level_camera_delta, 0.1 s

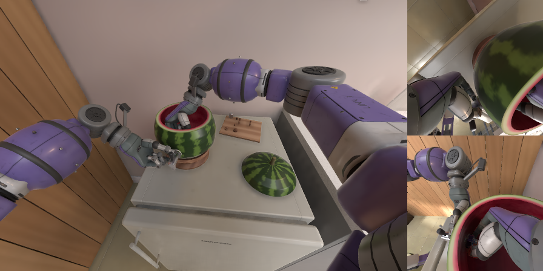R -80 335 348, 13 73 -67, -94 31 16, 12, tips 15 26 124, 15 62 126, 6 45 63, -10 43 56. L -93 336 295, 98 6 -17, 5 -100 -3, 7, tips 15 -32 124, 15 -64 125, 6 -45 63, -10 -43 56. Base. Head -33 41. Camera 451, 0 66 76, 100 0 0

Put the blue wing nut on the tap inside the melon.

R499500497500500500488t502514497i502486496m500500501r500500500 L500500500500500500493t502489497i502512497m500500500r500500500 B500500500
